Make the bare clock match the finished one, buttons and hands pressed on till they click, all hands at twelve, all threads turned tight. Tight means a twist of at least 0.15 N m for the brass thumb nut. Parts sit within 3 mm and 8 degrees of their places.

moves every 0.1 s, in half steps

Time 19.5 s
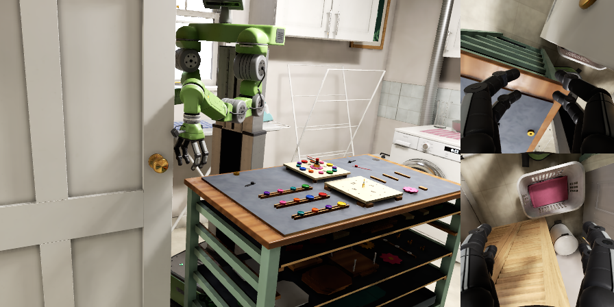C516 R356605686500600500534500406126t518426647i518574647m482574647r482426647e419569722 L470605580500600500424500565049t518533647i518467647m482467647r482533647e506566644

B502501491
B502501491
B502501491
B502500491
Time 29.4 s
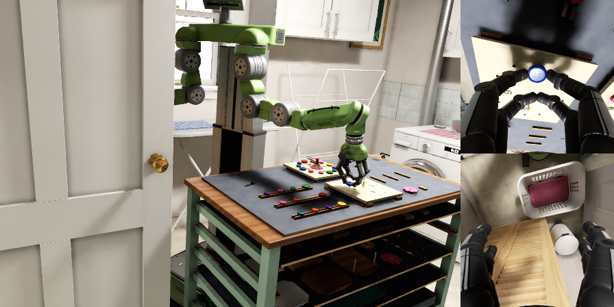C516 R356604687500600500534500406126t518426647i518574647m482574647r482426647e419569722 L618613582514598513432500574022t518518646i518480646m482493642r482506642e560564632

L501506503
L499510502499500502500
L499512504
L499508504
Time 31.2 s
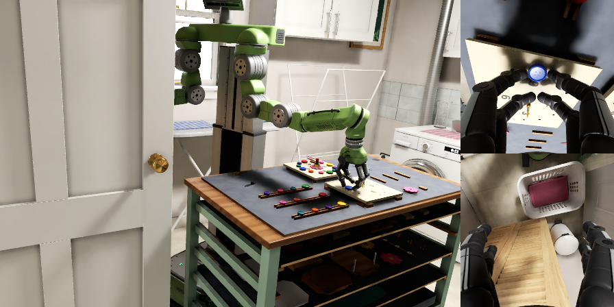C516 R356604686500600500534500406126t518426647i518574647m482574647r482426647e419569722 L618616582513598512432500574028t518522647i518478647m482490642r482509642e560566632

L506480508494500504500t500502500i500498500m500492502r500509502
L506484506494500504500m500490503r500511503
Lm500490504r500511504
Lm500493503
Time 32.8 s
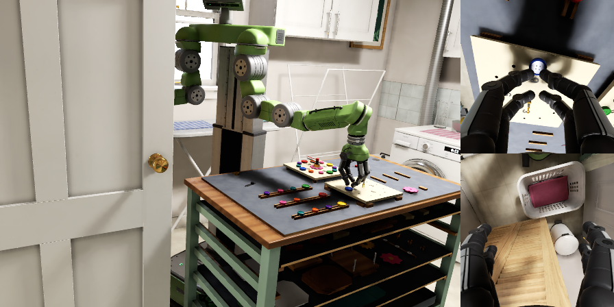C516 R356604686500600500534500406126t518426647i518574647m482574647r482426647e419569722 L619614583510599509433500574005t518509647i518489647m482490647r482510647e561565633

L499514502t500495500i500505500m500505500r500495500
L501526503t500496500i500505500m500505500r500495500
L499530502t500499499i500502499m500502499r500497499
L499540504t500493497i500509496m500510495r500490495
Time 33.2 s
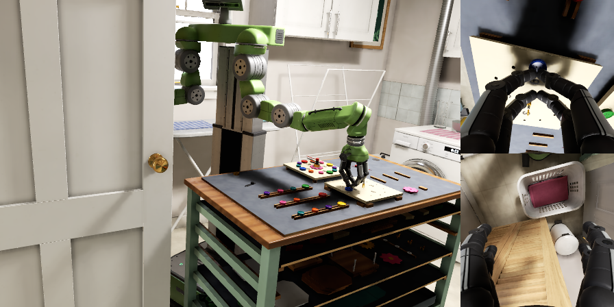C516 R356605687500600500534500406126t518426647i518574647m482574647r482426647e419569722 L619615583511599508433502574000t518506647i518491647m482493647r482507647e561566633

Lt500489495i500517493m500516492r500484492
L501538503t500488495i500518492m500519490r500481490
hold
hold
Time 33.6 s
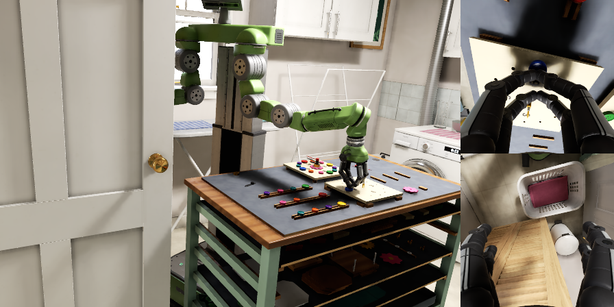C516 R356605687500600500534500406126t518426647i518574647m482574647r482426647e419569722 L619616583511599507433502574000t518503644i518493645m482495646r482505646e561567633

L501538504
L501542504
L501544504
L501546504t500490496
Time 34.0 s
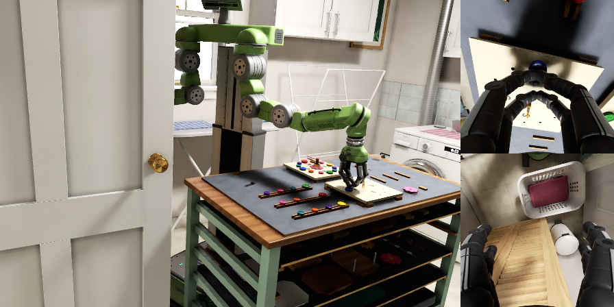C516 R356605687500600499534499406126t518426647i518574647m482574647r482426647e419569722 L619616583511599506433503574000t518503644i518493645m482495646r482505646e561567633

hold
hold
L501522504t500493497i500514494m500514492r500486492
L499500502508500501500t500506500i500500499m500499497r500501497
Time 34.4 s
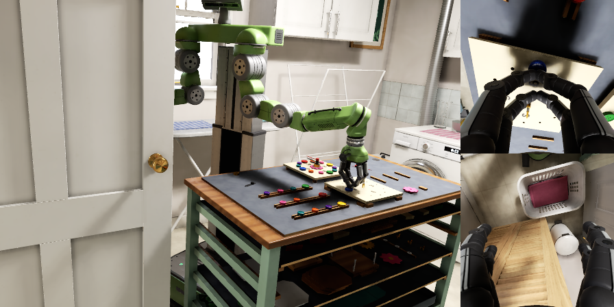C516 R356605687500600500534500406126t518426647i518574647m482574647r482426647e419569722 L619616583510599507433502574000t518503645i518493645m482495646r482505646e561566633

L491484490507504498500t500521502i500484501m500482500r500518500
L476470477505506498500t500525502i500478502m500476501r500524501
L460464463503510497500
L449472452501512498500i500488501
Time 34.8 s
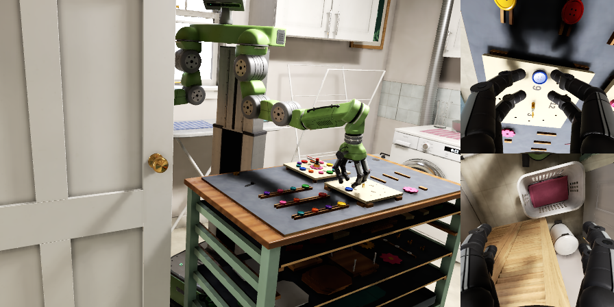C516 R357604686500600500534500406126t518426647i518574647m482574647r482426647e419569722 L613611576512599509437500577038t518528647i518474647m482473647r482527647e559563630

L440486441501516498500t500503500
L437502431501520498500
L435508424501522498500
L435508424501522498500
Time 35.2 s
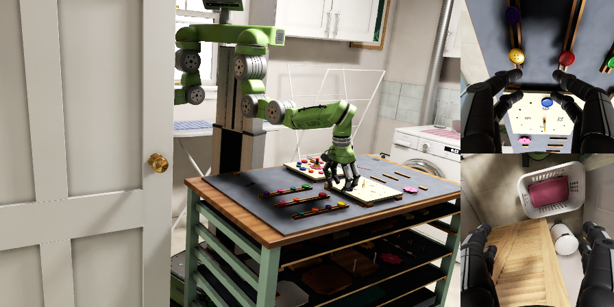C516 R356604686500600500534500406126t518426647i518574647m482574647r482426647e419569722 L600611561514599509448500586043t518529647i518471647m482470647r482529647e554561623

L435506426501520498500
L432506427501520498500
L435506433501518498500
L441508439499516497500
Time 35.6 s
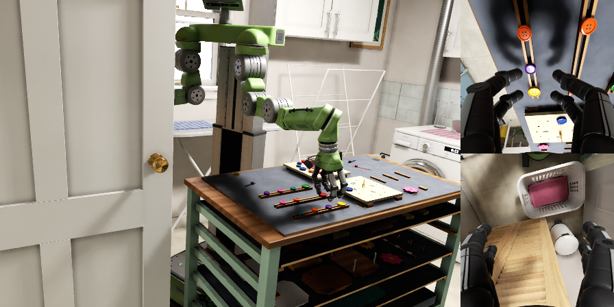C516 R356604687500600500534500406126t518426647i518574647m482574647r482426647e419569723 L587613546517598508460499592043t518529647i518471647m482470647r482529647e548558614

L449510446498512499500
L458512456498510499500
L476506477
L491502495
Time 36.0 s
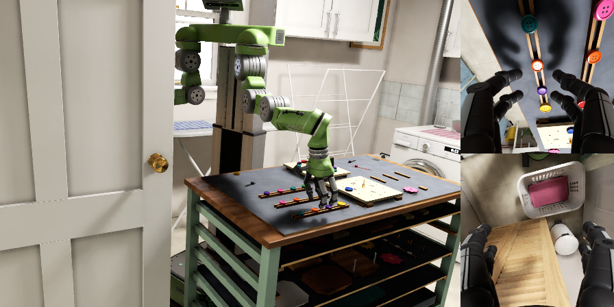C516 R356604686500600500534500406126t518426647i518574647m482574647r482426647e419569723 L580616538518598507466500594043t518529647i518471647m482470647r482529647e545556608

hold
hold
hold
hold
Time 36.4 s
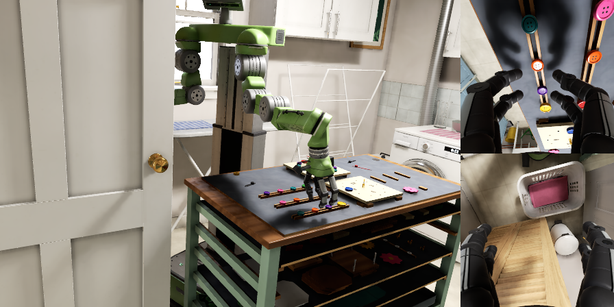C516 R356604687500600500534500406126t518426647i518574647m482574647r482426647e419569723 L580615538518598506466500594043t518529647i518471647m482470647r482529647e545556608

L501518503t500494500i500506500m500506500r500494500
L501534503t500489500i500511500m500511500r500489500
L501532504t500488500i500512500m500512500r500488500
L499518504t500489500i500512500m500512500r500488500
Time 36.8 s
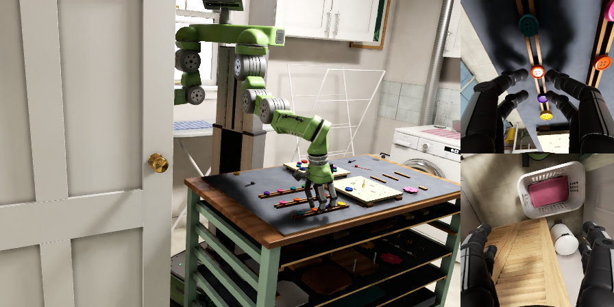C516 R356604686500600500534500406126t518426647i518574647m482574647r482426647e419569723 L580621538518598507466500594022t518518647i518480647m482480647r482520647e545558608

L499508504t500496499i500506499m500505499r500494499
Lt500499500i500501500m500502500r500498500
Lt500498499i500504499m500502499r500498499
Lt500492498i500510497m500509497r500491497
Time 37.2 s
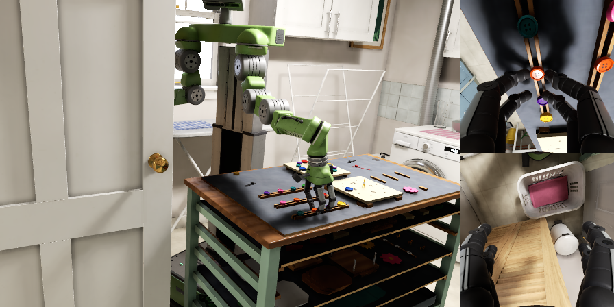C516 R356604687500600500534500406126t518426647i518574647m482574647r482426647e419569723 L580622538518598506466500594018t518517647i518483647m482485646r482515646e545558608

Lt500487495i500517493m500516494r500485494
Lt500486494i500520492m500517493r500483493
Lm500511495r500489495
Lt500487495i500520492r500491496
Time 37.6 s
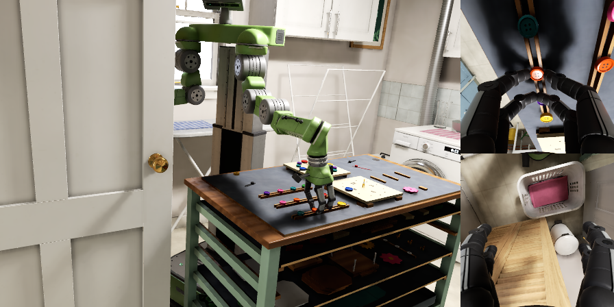C516 R356604686500600500534500406126t518426647i518574647m482574647r482426647e419569723 L580622538518598507466500594015t518515646i518484647m482494643r482506643e545558608

hold
hold
hold
hold
L499494502
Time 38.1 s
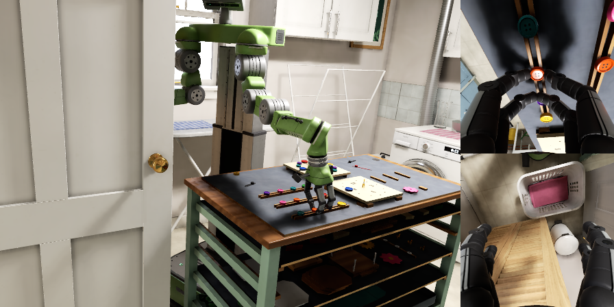C516 R356604686500600500534500406126t518426647i518574647m482574647r482426647e419569723 L580622538518598507466500594015t518515646i518484646m482494643r482506643e545558608

L499488502
L499482504
L501480504
L501474503
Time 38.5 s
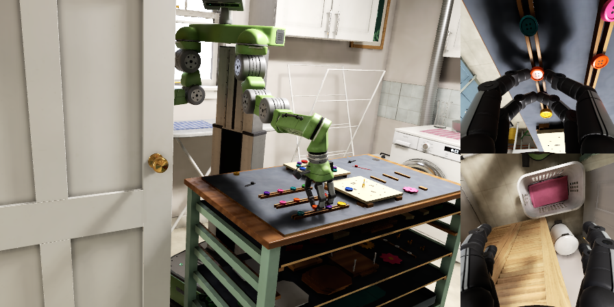C516 R356604686500600500534500406126t518426647i518574647m482574647r482426647e419569723 L580619538518598506466500594015t518515646i518484647m482494643r482506643e545557608

L504468506
L527468524
L556474547
L582484567
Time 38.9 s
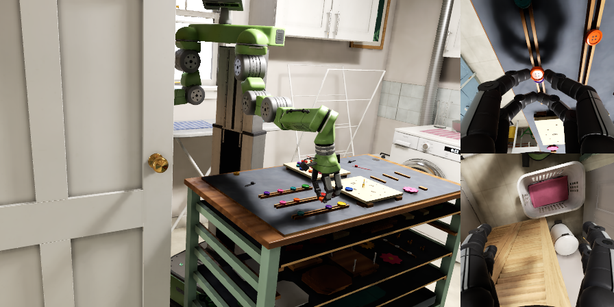C516 R356605686500600500534500406126t518426647i518574647m482574647r482426647e419569723 L587613544518598506466500594015t518515647i518484646m482494643r482506643e547557611

L599490579
L607492586
L607494586
L606494584
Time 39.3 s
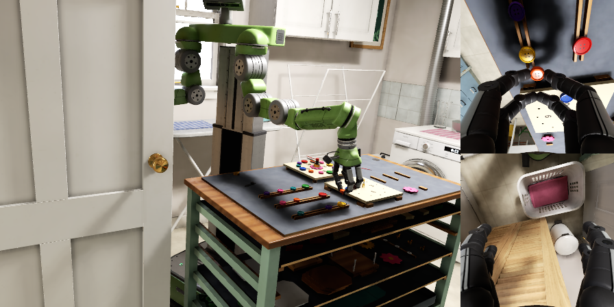C516 R357604687500600500534500406126t518426647i518574647m482574647r482426647e419569723 L610612561518598506466500594015t518515647i518484646m482494643r482506643e556560621

L603496581
L586502568
L562508552
L532506528
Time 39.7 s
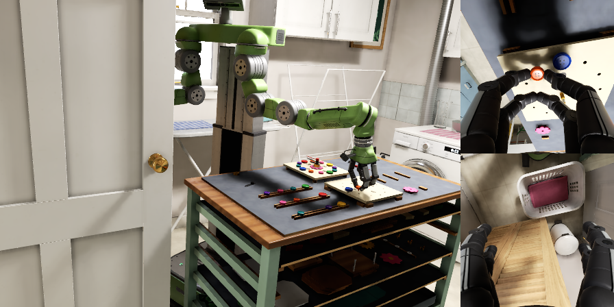C516 R357604687500600500534500406126t518426647i518574647m482574647r482426647e419569722 L626613574517598506466500594015t518515647i518484646m482494643r482506643e564561627

L511500512
hold
hold
L499504502
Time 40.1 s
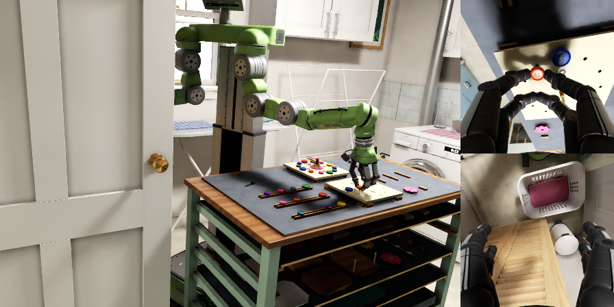C516 R356605686500600500534500406126t518426647i518574647m482574647r482426647e419569722 L626613574518598506466500594015t518515647i518484646m482494643r482506643e564562628

L499510502499502502500
L499510502
L501508503
L499506502
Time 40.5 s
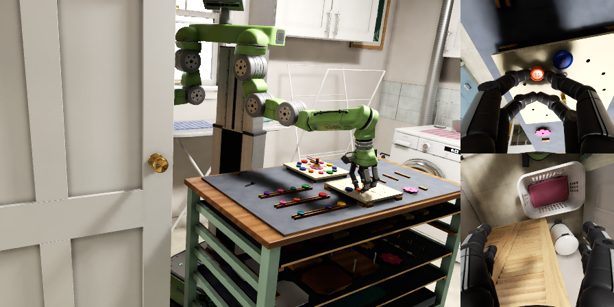C516 R357604687500600500534500406126t518426647i518574647m482574647r482426647e419569722 L626616574517598506466500594015t518515647i518484646m482494643r482506643e565562627

L499504502
L499502502
L499502504
L499502504
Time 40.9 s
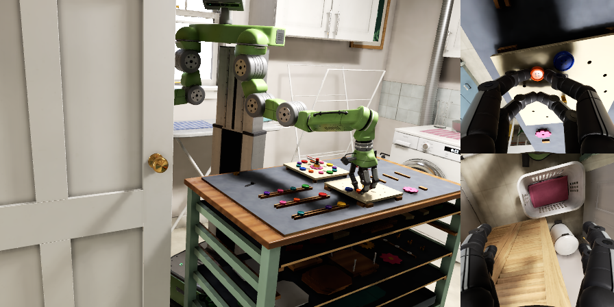C516 R356604686500600500534500406126t518426647i518574647m482574647r482426647e419569722 L626617574517598506466500594015t518515647i518484646m482494643r482506643e565563628

hold
hold
hold
Lt500493497i500510496m500504498r500496498
